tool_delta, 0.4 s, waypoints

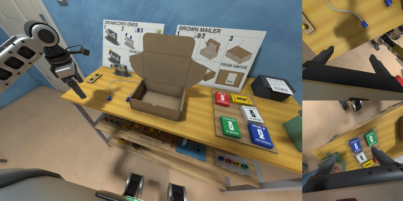R 422 205 115, -10 99 10, -85 -14 51, 110. L -311 295 355, 3 100 4, 49 2 -87, 110. Base. Head 12 47. Camera 395, 0 73 68, 100 0 0

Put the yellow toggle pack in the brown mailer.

R424495541484504556500 L500500500 B500500500
